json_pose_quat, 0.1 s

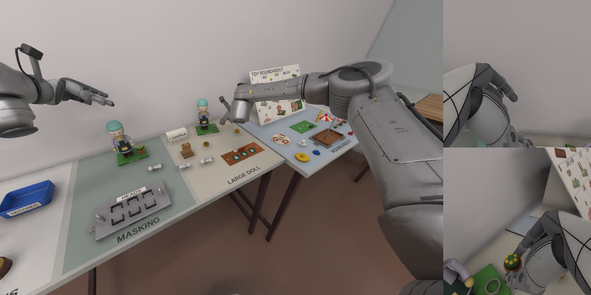R 852 -115 70, 50 50 -71, 71 -70 1, 13, tips 15 31 134, 16 71 135, 7 48 68, -11 46 60. L 688 308 272, 47 -67 -57, -82 -57 0, 44, tips 12 -10 134, 16 -92 135, 7 -47 80, -11 -43 71. Base. Camera 141 -10 463, 77 -10 -63, -13 -99 0
{"right": {"position": [0.852, -0.115, 0.070], "rotation": [0.145, -0.852, -0.359, -0.353], "gripper": 0.013, "thumb": [0.015, 0.031, 0.134], "index": [0.016, 0.071, 0.135], "middle": [0.007, 0.048, 0.068], "ring": [-0.011, 0.046, 0.060]}, "left": {"position": [0.688, 0.308, 0.272], "rotation": [0.214, 0.785, -0.412, 0.409], "gripper": 0.044, "thumb": [0.012, -0.010, 0.134], "index": [0.016, -0.092, 0.135], "middle": [0.007, -0.047, 0.080], "ring": [-0.011, -0.043, 0.071]}, "base": [0.000, 0.000, 0.000]}

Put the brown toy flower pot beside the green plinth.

{"right": {"position": [0.839, -0.107, 0.057], "rotation": [0.157, -0.840, -0.385, -0.349], "gripper": 0.000, "thumb": [0.016, 0.047, 0.129], "index": [0.019, 0.055, 0.130]}, "left": {"thumb": [0.011, -0.010, 0.134]}}
